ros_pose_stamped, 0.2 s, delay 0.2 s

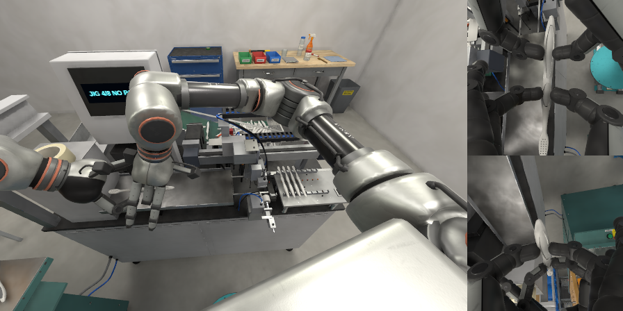R 409 83 1181, 12 30 -95, -93 37 0, 9, tips 0 -15 129, 23 88 140, 0 11 131, -23 88 140. L 426 123 1181, 10 -62 -78, -89 29 -35, 7, tips 0 15 129, 23 -78 146, 0 -10 130, -23 -85 143. Base. Head -20 46. Camera 126 -28 1542, 66 -24 -72, -34 -94 0
right_pose: {position: {x: 0.4091, y: 0.0835, z: 1.1806}, orientation: {x: -0.555, y: 0.815, z: 0.091, w: 0.137}}
right_gripper: {position: 0.0086}
right_thumb: {thumb_x: 0.0000, thumb_y: -0.0149, thumb_z: 0.1288}
right_index: {index_x: 0.0230, index_y: 0.0880, index_z: 0.1398}
right_middle: {middle_x: 0.0000, middle_y: 0.0114, middle_z: 0.1307}
right_ring: {ring_x: -0.0230, ring_y: 0.0880, ring_z: 0.1398}
left_pose: {position: {x: 0.4263, y: 0.1226, z: 1.1805}, orientation: {x: 0.512, y: -0.792, z: 0.305, w: 0.133}}
left_gripper: {position: 0.0074}
left_thumb: {thumb_x: 0.0000, thumb_y: 0.0153, thumb_z: 0.1294}
left_index: {index_x: 0.0230, index_y: -0.0777, index_z: 0.1455}
left_middle: {middle_x: 0.0000, middle_y: -0.0098, middle_z: 0.1304}
left_ring: {ring_x: -0.0230, ring_y: -0.0845, ring_z: 0.1428}
base: {forward: 0.0000, left: 0.0000, turn_left: 0.000}
head: {pan: -0.349, tilt: 0.798}

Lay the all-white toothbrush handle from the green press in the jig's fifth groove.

right_pose: {position: {x: 0.4093, y: 0.0833, z: 1.1806}, orientation: {x: -0.555, y: 0.815, z: 0.091, w: 0.137}}
right_gripper: {position: 0.0000}
right_thumb: {thumb_x: 0.0000, thumb_y: -0.0128, thumb_z: 0.1278}
right_index: {index_x: 0.0230, index_y: 0.0839, index_z: 0.1421}
right_middle: {middle_x: 0.0000, middle_y: 0.0064, middle_z: 0.1286}
right_ring: {ring_x: -0.0230, ring_y: 0.0839, ring_z: 0.1421}
left_pose: {position: {x: 0.4262, y: 0.1226, z: 1.1806}, orientation: {x: 0.512, y: -0.792, z: 0.305, w: 0.133}}
left_gripper: {position: 0.0131}
left_thumb: {thumb_x: 0.0000, thumb_y: 0.0185, thumb_z: 0.1292}
left_index: {index_x: 0.0230, index_y: -0.0776, index_z: 0.1456}
left_middle: {middle_x: 0.0000, middle_y: -0.0131, middle_z: 0.1299}
left_ring: {ring_x: -0.0230, ring_y: -0.0838, ring_z: 0.1427}
